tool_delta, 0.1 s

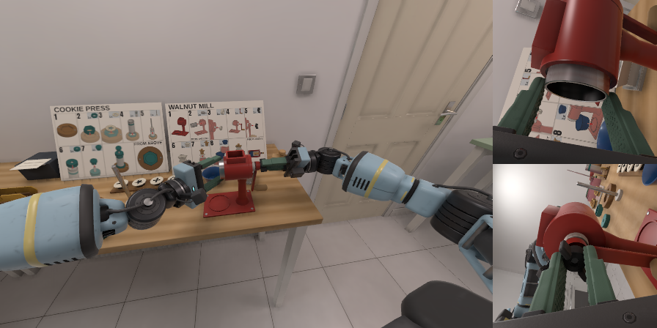R 57 284 423, -99 -1 -15, -8 88 46, 19. L -86 284 400, 58 8 81, 3 99 -12, 58. Base. Camera 433, 0 55 83, 100 0 0

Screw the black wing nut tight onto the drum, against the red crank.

R500502500499500554481 L503500502500501500490 B500500500
